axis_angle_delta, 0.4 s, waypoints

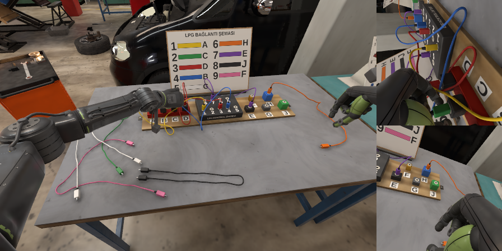R 494 -395 1037, 3 17 -98, 98 -17 0, 12, tips 15 28 124, 15 66 125, 6 44 74, -10 40 66, -21 39 60. L 708 113 899, 73 22 -64, -28 96 2, 12, tips 15 -28 124, 15 -66 126, 6 -43 70, -10 -40 65, -21 -39 58. Base. Head 4 45. Camera 104 4 1376, 70 5 -71, 7 -100 0

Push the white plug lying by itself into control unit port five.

right position: 0.0 0.0 0.0; gripper: 1.2; thumb: 0.0 0.0 0.0; index: -0.1 0.1 0.0; middle: 0.0 0.0 0.0; ring: 0.0 0.1 0.0; little: 0.0 0.0 0.0
left position: -0.4 -0.2 0.3; rotation: -0.31 -0.52 -0.80 0.1; gripper: 1.1; thumb: 0.1 0.0 0.0; index: 0.0 0.0 0.0; middle: 0.0 0.0 0.3; ring: 0.0 0.0 0.0; little: 0.0 0.0 0.1
base: 0.0 0.0 0.0
head: -0.1 0.0
